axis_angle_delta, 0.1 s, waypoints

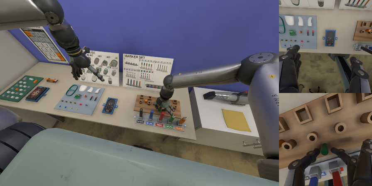R 481 -75 44, 0 -1 -100, -22 -97 1, 27, tips 0 -24 145, 23 98 133, 0 21 147, -23 102 129. L 447 378 329, 0 0 -100, 0 -100 0, 126, tips 0 76 145, 23 -74 147, 0 -74 147, -23 -74 147. Base. Camera 126 17 711, 57 12 -81, 21 -98 0

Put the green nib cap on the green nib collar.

right position: 0.1 0.0 0.1; rotation: 0.35 -0.90 -0.27 0.2; gripper: 1.5; thumb: 0.0 0.7 0.0; index: 0.0 0.5 -0.5; middle: 0.0 -0.7 0.0; ring: 0.0 0.0 0.0
left position: 0.0 -0.1 0.0; rotation: -0.66 0.74 0.10 0.3
base: 0.0 0.0 0.0
